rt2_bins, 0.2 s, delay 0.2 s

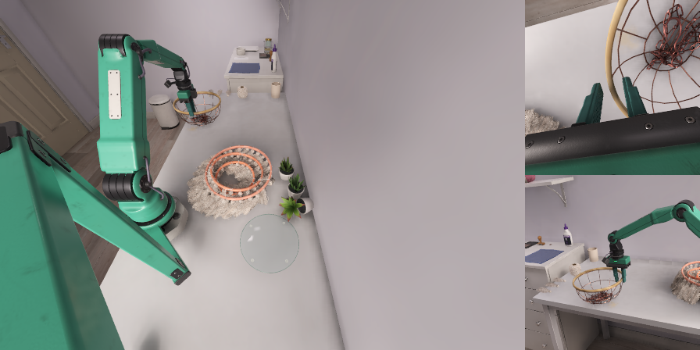R 396 398 127, 0 0 -100, 70 71 0, 30. Camera 36 -465 585, 48 47 -74, 70 -72 0

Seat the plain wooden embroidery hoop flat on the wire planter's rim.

0 126 126 153 128 128 128 186
